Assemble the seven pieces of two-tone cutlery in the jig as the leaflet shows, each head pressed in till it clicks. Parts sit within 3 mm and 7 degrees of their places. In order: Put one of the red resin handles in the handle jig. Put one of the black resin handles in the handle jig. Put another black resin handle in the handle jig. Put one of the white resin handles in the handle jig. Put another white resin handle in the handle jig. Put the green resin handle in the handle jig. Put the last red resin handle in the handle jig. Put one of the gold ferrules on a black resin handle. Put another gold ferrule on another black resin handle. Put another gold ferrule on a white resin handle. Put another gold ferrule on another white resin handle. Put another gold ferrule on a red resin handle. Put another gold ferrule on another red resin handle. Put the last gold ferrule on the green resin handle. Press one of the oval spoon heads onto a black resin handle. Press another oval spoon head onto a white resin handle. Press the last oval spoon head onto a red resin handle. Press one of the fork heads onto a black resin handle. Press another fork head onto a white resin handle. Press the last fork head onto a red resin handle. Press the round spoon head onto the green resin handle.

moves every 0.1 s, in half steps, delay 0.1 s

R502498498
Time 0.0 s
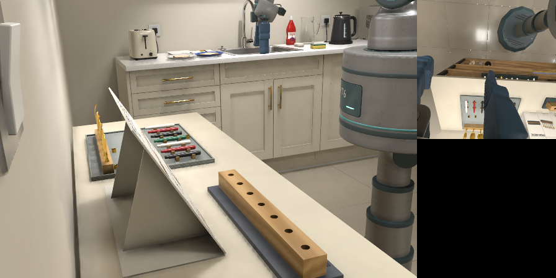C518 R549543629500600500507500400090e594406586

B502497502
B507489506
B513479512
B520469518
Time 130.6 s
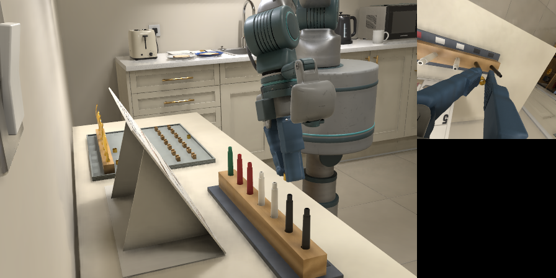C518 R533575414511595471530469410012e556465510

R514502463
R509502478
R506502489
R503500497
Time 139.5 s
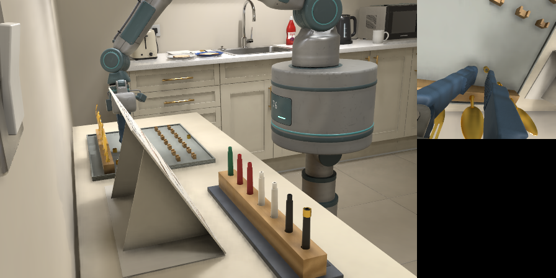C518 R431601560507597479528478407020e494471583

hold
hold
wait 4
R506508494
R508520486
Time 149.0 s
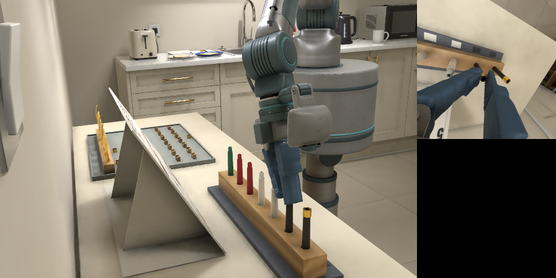C518 R531585414510594469529467410012e554470508

hold
hold
hold
R501494503
R501482503
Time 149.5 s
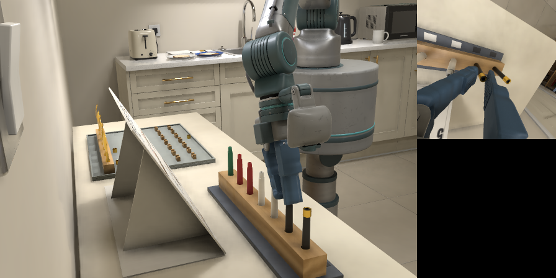C518 R531585414510594469529467410019e554470508

R501472503
R498470514
R491474533
R483480560503502499500
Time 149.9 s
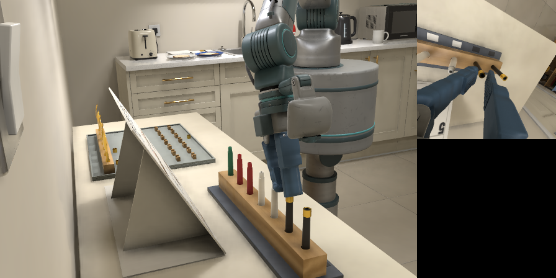C518 R531581415510594469529467410019e554466510

R475486584507502498500
R471492598511502497500
R468496603511502497500
R468498605511502497500
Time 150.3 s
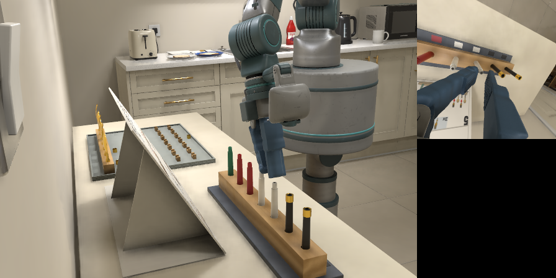C518 R526578431511595472527470409019e551456517

R468498605511502497500
R469498605509502497500
R469498606509500496500
R470498606509500496500
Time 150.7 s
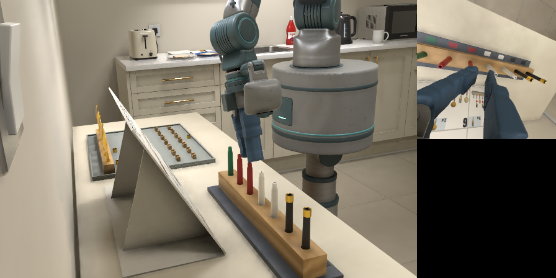C518 R518578454513597478525476406019e545448526

R468498605507502498500
R468496605507502498500
R469496606507502498500
R468498603505502497500
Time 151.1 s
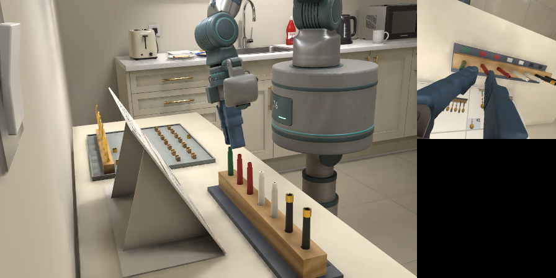C518 R511578476515597483524480405019e540442535

R466498603505504497500
R467498603
R466498603502504499500
R461500600502506499500
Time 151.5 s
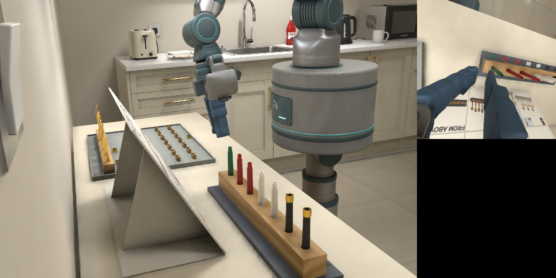C518 R504578498516597485521481404019e534438546

R457502597502508500500
R452506590500508502500
R447508581500508502500
R440510572499508504500
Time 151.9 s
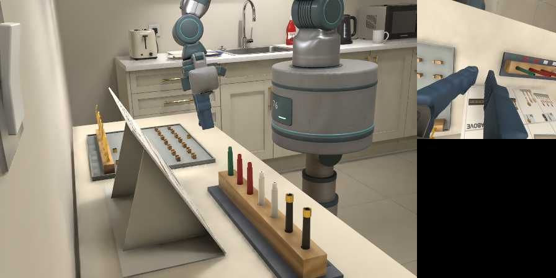C518 R494579519516597483516481403019e527436557

R435512562499506506500
R431516554499504506500
R426518548497504508500
R420520539497504510500
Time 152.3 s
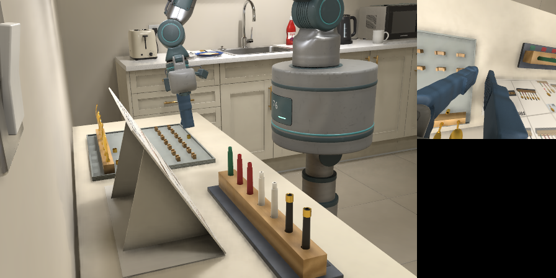C518 R480582533512597481512480403019e519439566

R415524531496502512500
R410528523498500514500
R403530518498498514500
R401530514496498516500
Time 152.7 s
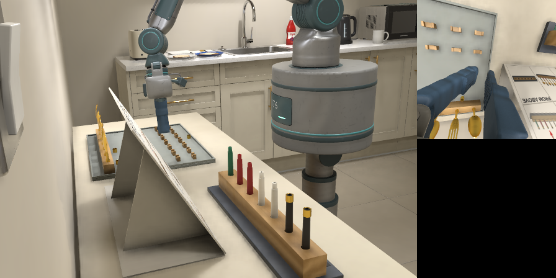C518 R461588540505598478512478403019e510447571

R404530511496500516500
R416528511498500512500
R430526509
R447522507
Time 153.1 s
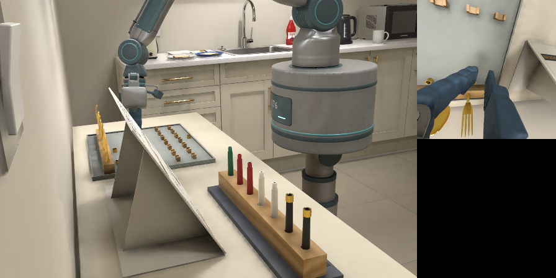C518 R440595543497597476515477404019e502459574

R461518507
R475516505
R486512500
hold
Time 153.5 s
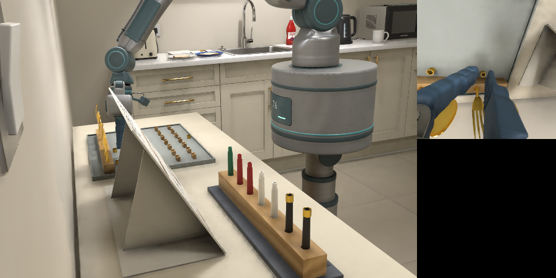C518 R430600545496597477515477404019e497468575

R502498500500500502500
R502498500
R502498500
hold
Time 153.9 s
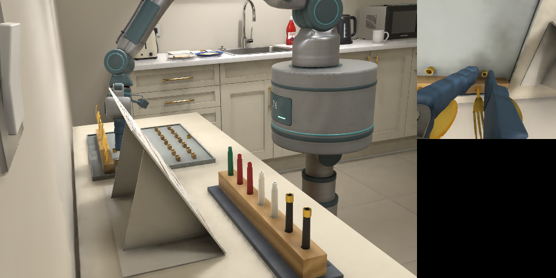C518 R430601544495597476516477404019e497469575

hold
R502498498
R505498497
hold
hold
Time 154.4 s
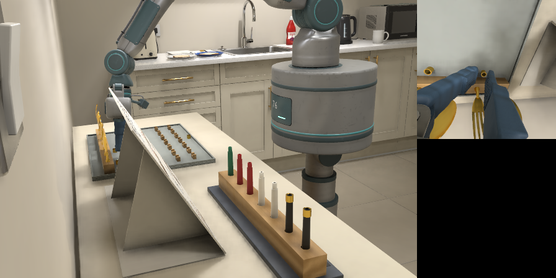C518 R430601544495597476516477404019e497469574

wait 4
R499508494
R498520488
R498532484
R498534486
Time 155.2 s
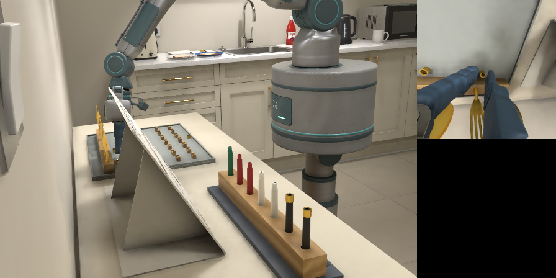C518 R430603543495597476515477404019e496471573

R501530494
R500518500
hold
hold
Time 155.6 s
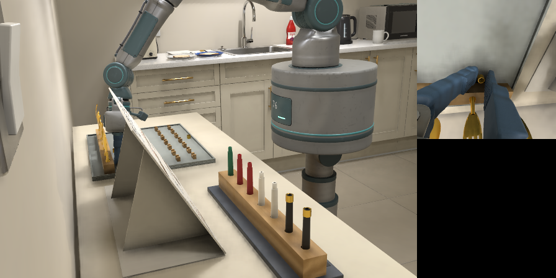C518 R429610541495597476515477404019e494477572

hold
R502498500
R502498500500500500482
hold
hold
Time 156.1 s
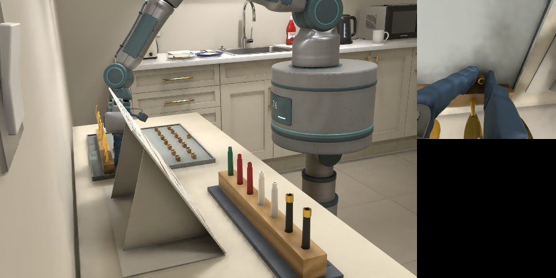C518 R429610541495597476515477404019e494477572

hold
hold
hold
R502496500
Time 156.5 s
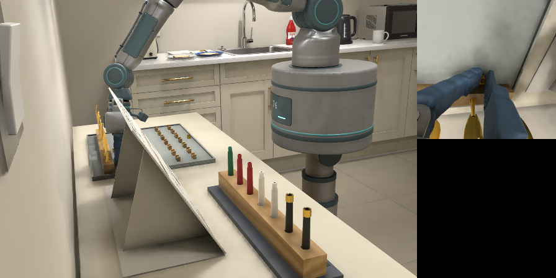C518 R429610541495597476515477404011e494477572

R502486500
R502476500
R502470500
R504472501
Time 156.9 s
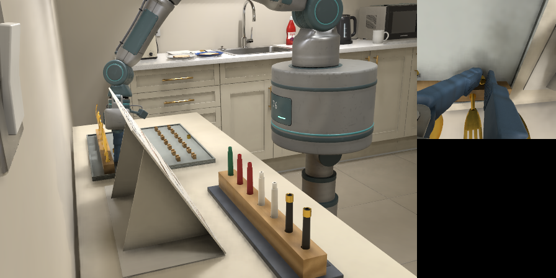C518 R429607541495597476515477404011e495475572

R502480500
hold
hold
hold
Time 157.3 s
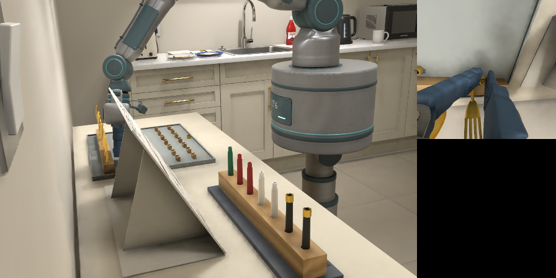C518 R429604541495597476516477404011e496472572

R506480499
R510460499500502502500
R516432498
R521414497500504502500
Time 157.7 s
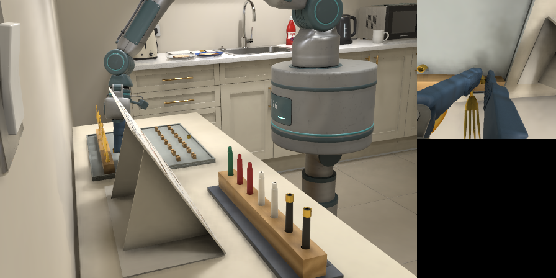C518 R430599541494597476515477404011e497468572

R523408495499506504500
R525414495498506502500
R533428493498504500500
R545442492500504498500
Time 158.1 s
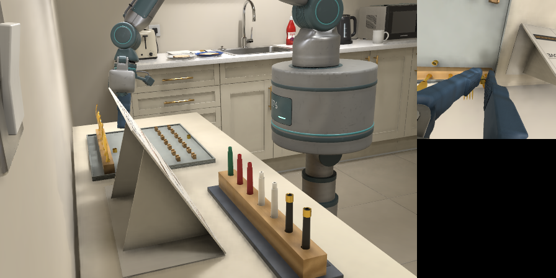C518 R435580540491597476511477403011e506452573

R561454489500504496500
R575464488500502494500
R589474484503502490500
R597484482503502488500
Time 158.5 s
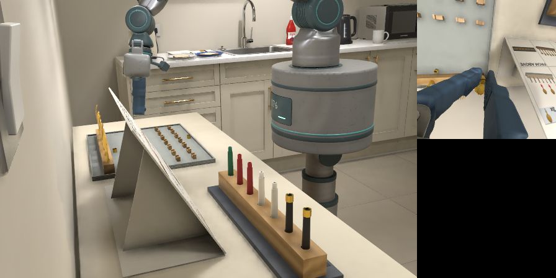C518 R452571536494597477508477403011e518438572

R597492480503502488500
R591496475505500488500
R586498466505498488500
R582498456502498490500
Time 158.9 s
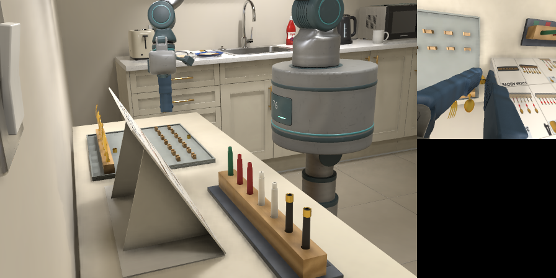C518 R469570532500598479505479402011e524433569

R579498446502496494500
R576498436502494496500
R571498427500492498500
R565498419498492498500
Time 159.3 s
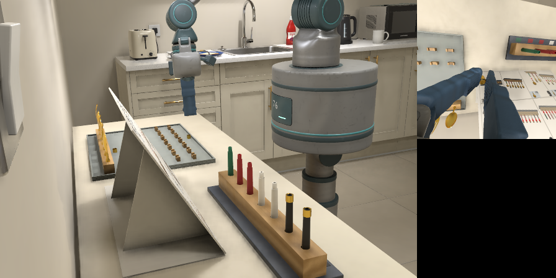C518 R486570519505598482508481402011e531431562

R558496413498492500500
R554498409498492502500
R550498406496492501500
R546496403494492503500
